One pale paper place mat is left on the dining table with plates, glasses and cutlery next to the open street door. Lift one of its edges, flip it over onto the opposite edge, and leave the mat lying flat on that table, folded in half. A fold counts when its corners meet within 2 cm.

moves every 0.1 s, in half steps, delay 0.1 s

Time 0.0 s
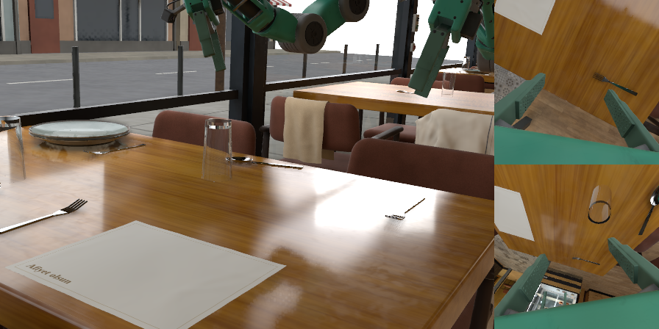C513 R484517553528589465516532593104e534501627 L569521480468594494536518591104e635504555

hold
B504500501
B515500503
B531500505
B545500507
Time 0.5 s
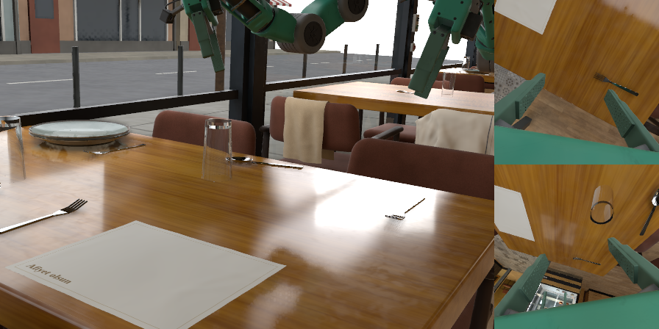C513 R482518550529589465516532594104e533501625 L568521478468594494536518592104e634504554

B555500509
B559500511
B559500511
B555500510
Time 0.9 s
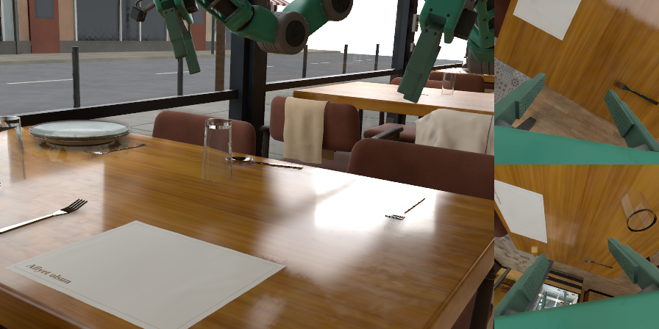C513 R471517527529589466513532594104e521501606 L558521457468594493533519593104e623504537

B547500508
B535500506
B520500503
hold
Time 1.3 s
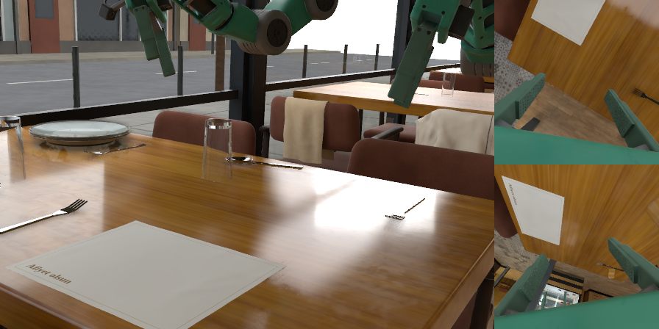C513 R462517509530589466511532594104e509501587 L551521441468594492531519593104e613504521

hold
hold
hold
hold
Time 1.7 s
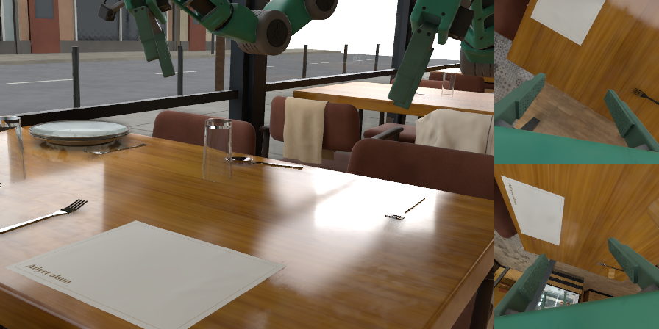C513 R462518509530589466511532594104e508501586 L551521441468594492531518593104e612504520

hold
hold
R508500490495490507460 L482500501502494500500
R520502478489478516460 L462502503504488499500
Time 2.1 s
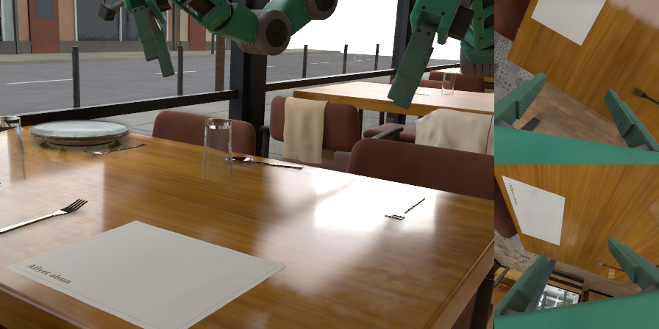C513 R462517509530589466511532594104e508501585 L551521441468594492531518593104e612504520

R532506465483466528460 L438504506506482497500
R539508458478456535500 L424506506506476497500
R542510453475448541500 L410510509507470497500
R543512449476444545460 L404514508508466499500
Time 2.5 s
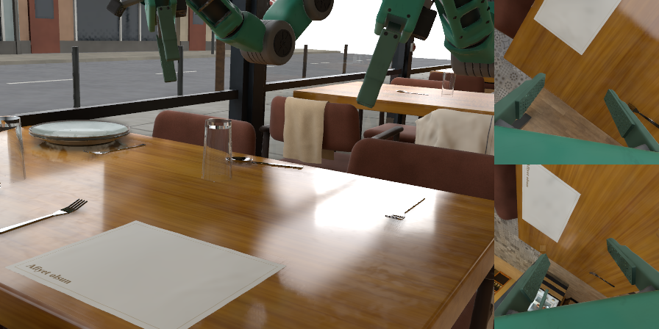C513 R469519502521590461479543588095e511507586 L538522442471595491517514597104e608504516

R543516449479444549460 L402516508508466499500
R542518451481444550460 L408518507507466497500
R538520454483444550466 L412520506507466497500
R532522455485444552500 L416522506508466499500
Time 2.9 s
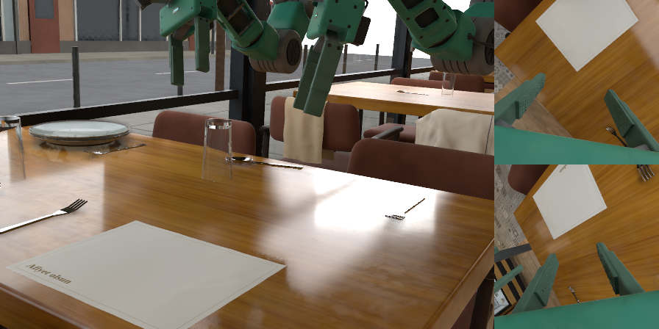C513 R477522492507589454433538564060e517511590 L518526444476597491494508600104e597503510

R528526456488446553500e517506527 L420526505506464499500
R529528458490446555500 L423528504506464499500
R527530460492446556500 L428532505506464497500
R523532461497446558500 L431534503506464497500
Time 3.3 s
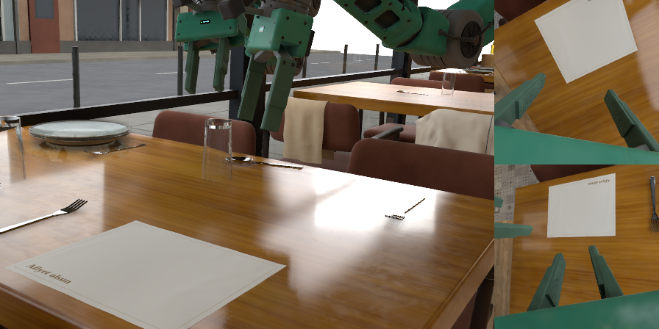C513 R483527483493585447405510529040e520513595 L502531445480598491469503595104e586500506

R519534462499448557500 L435536502504466499500
R515538463501450559500 L441540501504466499500
R514542467505452560500 L445544502504466499500
R512542467507452560500 L449546501504464499500
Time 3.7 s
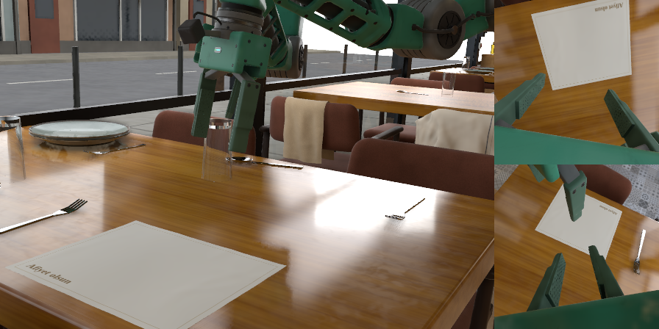C513 R487535475479579442405469493040e520515599 L489539445485598490447501585104e577496504

R508544468509454561500 L453548499504464497500
R505548471509454561500 L457550498502464498500
R503548473511458559500 L463548499502466500500
R502546477514464554500 L469548500502470500500
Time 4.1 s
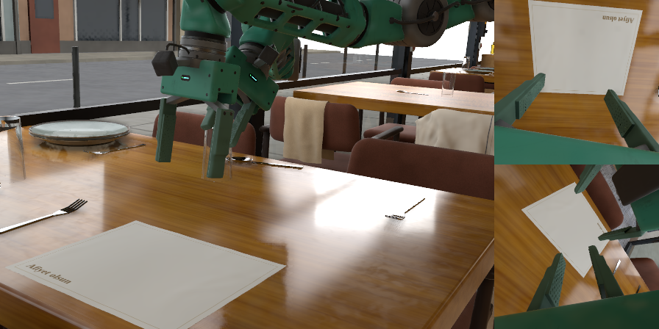C513 R489544469466571438434435462040e520517600 L479549445490599489427500569104e568491502

R501536482512472544500 L477540498502476500500
R499528486508480533500 L483530497500482500500
R497516494505488517500 L491516498500490500500
R500506500501496506500 L498508500500496500500
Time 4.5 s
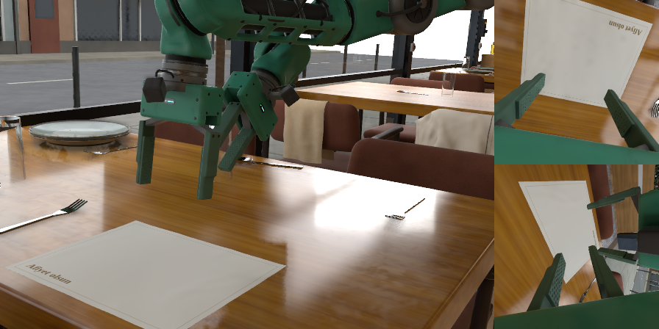C513 R489551465458565437463424447040e520518600 L475556445492599489417500556104e562487500

hold
hold
R500500500500500500500 L502500500
hold
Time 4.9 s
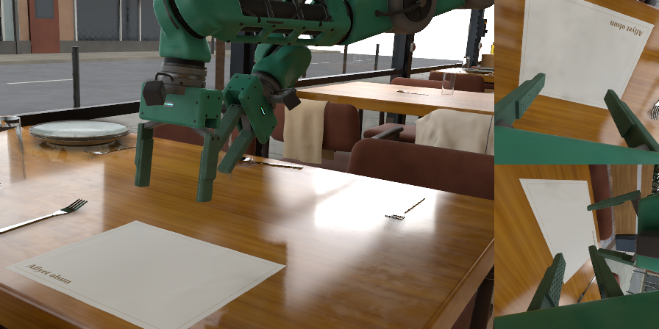C513 R489551465457564436464423447040e520518600 L475556445492599489417500556104e562486500

hold
R500504500 L500504500
R500516500e500512500 L500516500e500516500
R500534500e500528500 L500534500e500530500
R500550500e500540500 L500550500e500540500
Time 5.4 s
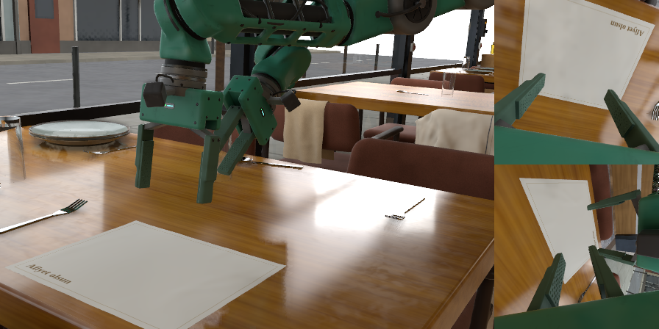C513 R489552465457564436464423447040e520519600 L475557445492599488417500556104e562487500

R502550500e500542500 L500550500e498540500
R500542500e500540500 L500542500e500540500
R500536500e500538500 L500536500e500538500
R500536500e500536500 L500536500e500538500
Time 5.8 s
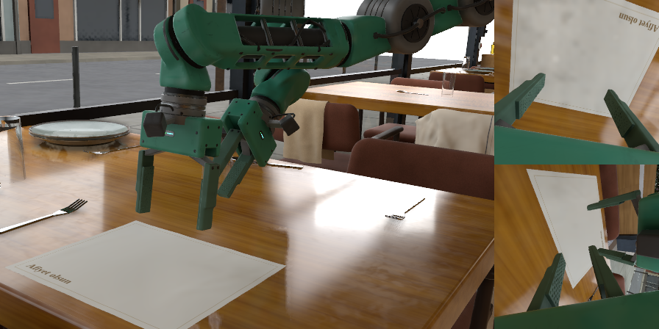C513 R489562465457564436464423447040e520527600 L475567445492599489417500556104e562495500

R500536500e500536500 L500536500e500538500
R500528500e500536500 L500528500e500536500
R500516500e500528500 Le500528500
R500504500
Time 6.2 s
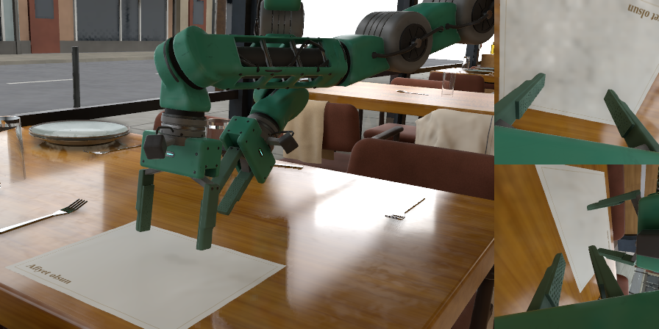C513 R489569465457564436464423447040e520534600 L475574445492599489417500556104e562503500

hold
L500502500
hold
hold
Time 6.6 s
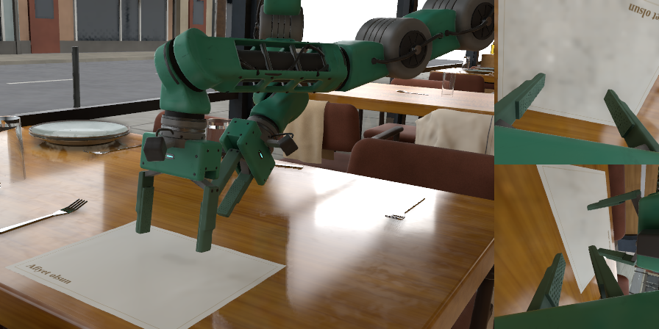C513 R489569465457564436464423447040e520536600 L475574445492599489417500556104e562505500

R498502498 L500502500
R495504495 L498506498
R493506493 L498508498
R492506491 L496508499
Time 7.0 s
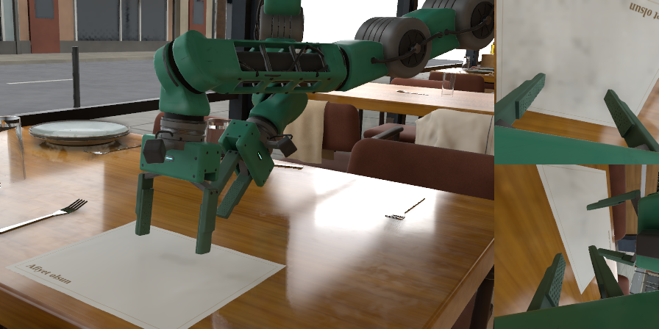C513 R488570465457564436464423447040e520536599 L475575445492599489417500556104e561504500

R493506493 L496506499
R493506493 L496506501
R493506493 L498508500
R493506493 L498508500
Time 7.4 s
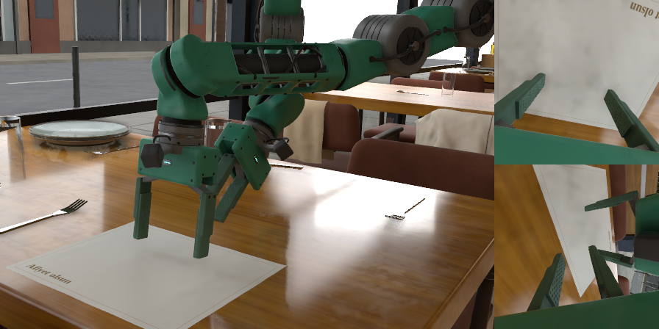C513 R487571463457564436464423447040e520536598 L474577445492599489417500556104e561503499

R492506491 L498508498
L498508498
R497502496 L498510498
L500512500
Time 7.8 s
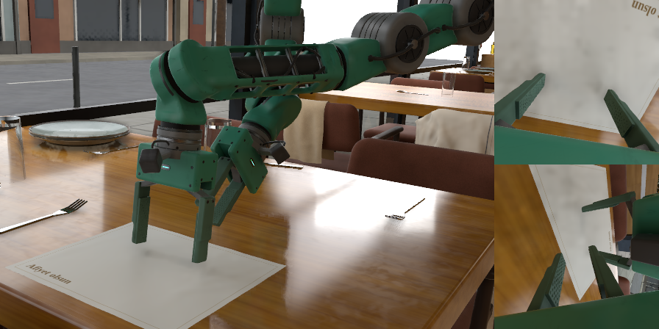C513 R485572462457564436464423447040e520536596 L474578445492599489417500556104e560502499

L500512500
L500514500
L500512500
L500500500
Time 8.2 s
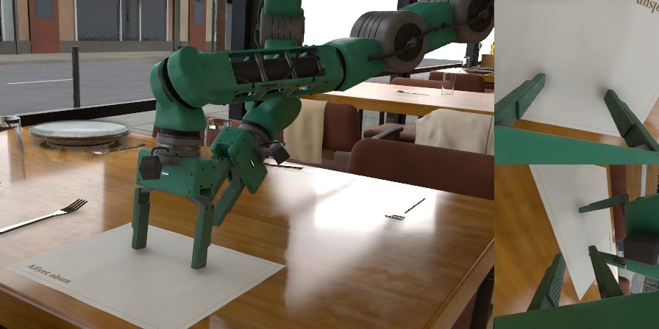C513 R485572462457564436464423447040e520536596 L474580444492599489417500556104e559502499

L503500504
hold
hold
hold
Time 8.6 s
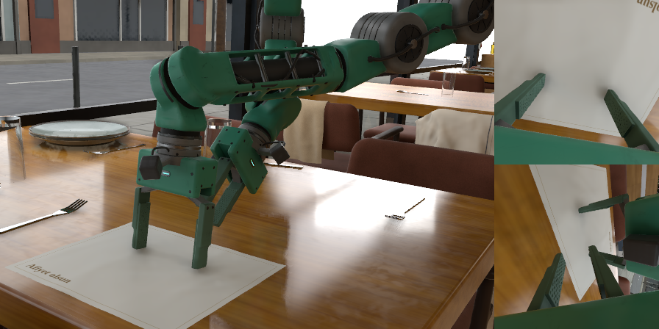C513 R485572462457564436464423447040e520536596 L474580445492599489417500556104e560502499

hold
L500502500500500500476
L500504500
L500508500
L502510500
hold
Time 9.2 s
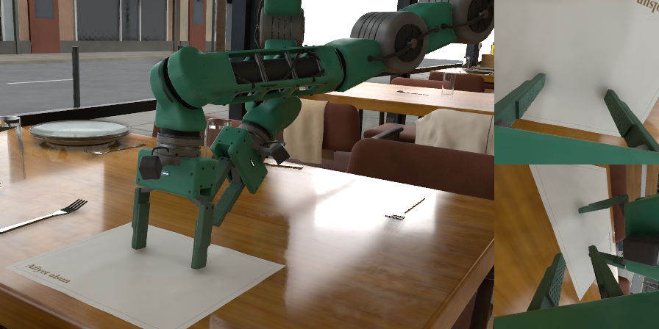C513 R485572462457564436464423447040e520536596 L474580445492599489417500556103e559502499

hold
hold
hold
hold
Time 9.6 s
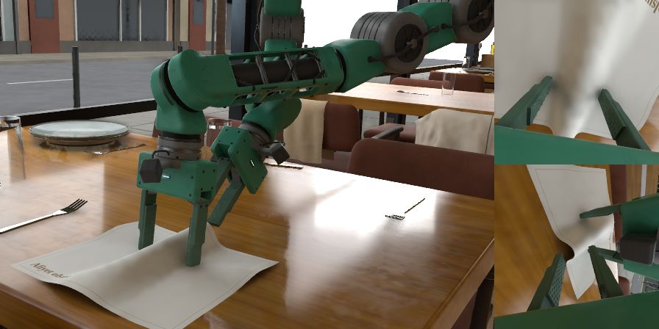C513 R485572462457564436464423447040e520536596 L474581445492599489417500556080e560502499

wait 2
R497508494
R493516487
R488518478
R485514474
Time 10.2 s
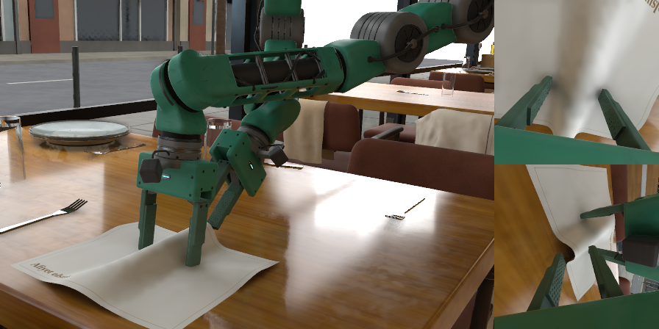C513 R485574460457564436464423447040e520536595 L474581445492599489417500556080e560502499

R483508477
R486504482500500500460 L500502500500500500524
R494500489 L500498502
L500494502
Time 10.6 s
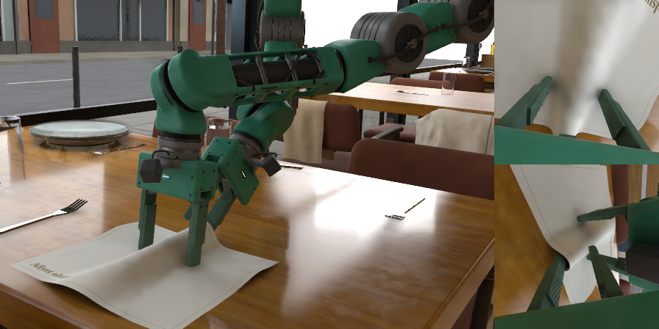C513 R482576456457564436464423447040e519537590 L474581445492599489417500556080e560502499

L500488502
L500480502
L501470504
L503466504
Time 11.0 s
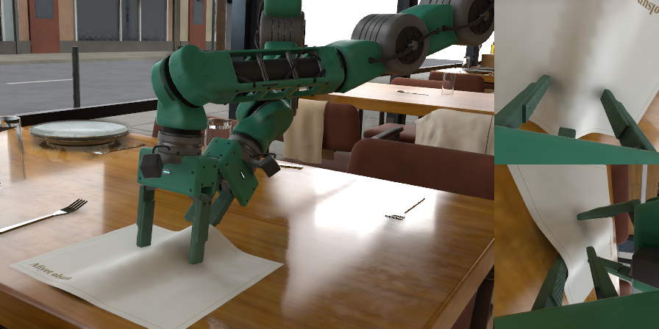C513 R482576455457564436464423447029e519537590 L474579445492599489417500556093e560503499

L503468504
L503474504
L500484502
hold
